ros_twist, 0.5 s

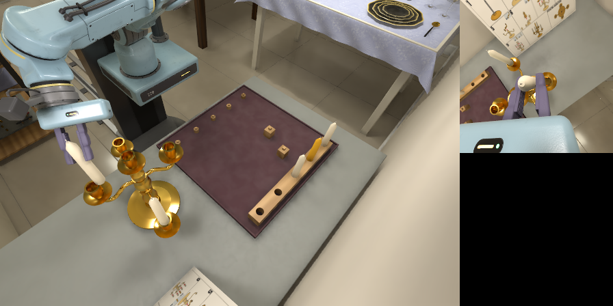R 580 -399 320, 63 -35 -70, -48 -88 0, 17. Camera 942 -390 684, -39 42 -82, 72 70 2

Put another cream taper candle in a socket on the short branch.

twist: {linear: {x: -0.021, y: -0.037, z: -0.035}, angular: {x: 0.00, y: 0.00, z: 0.00}}
gripper: {position: 0.000}
